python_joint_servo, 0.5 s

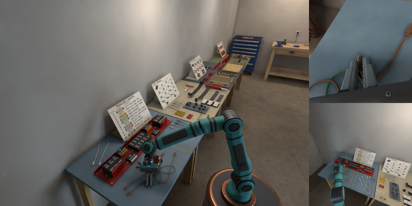R joints 1 15 101 48 70 72, 782 140 836, 3 70 -72, 100 -5 0, 11. Base. Camera 760 895 1859, -3 -87 -49, -100 4 -1
arm.servo_j([0.021, 0.265, 1.764, 0.832, 1.228, 1.253])
arm.gripper.move(0.011)
base.move(0.000, 0.000, 0.000)

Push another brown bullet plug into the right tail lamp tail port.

arm.servo_j([0.036, 0.193, 1.673, 0.655, 1.280, 1.325])
arm.gripper.move(0.000)
